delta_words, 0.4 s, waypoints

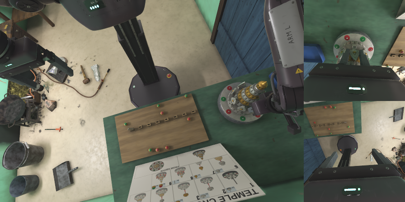R -358 322 197, 0 100 0, -97 0 -24, 110. L 303 656 162, -3 99 14, -98 0 -21, 30. Base. Camera 778, -18 93 32, 98 19 0

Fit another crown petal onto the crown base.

R right 0 L down 1 tipleft 3 close 30 B500500500
